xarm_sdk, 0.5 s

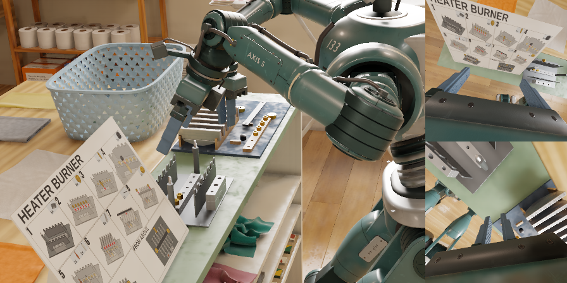R 391 -186 127, 0 1 -100, 81 -59 0, 21. L 386 336 315, 47 -3 -88, -7 -100 -1, 110. Base. Camera 88 1441 792, 19 -90 -40, -98 -18 -5
right.set_servo_cartesian([390.9, -186.3, 127.4, -179.8, -0.4, 54.2])
right.set_gripper_position(161)
left.set_servo_cartesian([386.1, 336.3, 314.6, -179.6, -28.0, -4.2])
left.set_gripper_position(850)
base.move(0.0, 0.0, 0.0)

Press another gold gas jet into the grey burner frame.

right.set_servo_cartesian([352.8, -307.5, 102.4, -179.8, 0.4, 53.2])
left.set_servo_cartesian([386.1, 336.6, 314.7, -179.6, -28.0, -4.2])
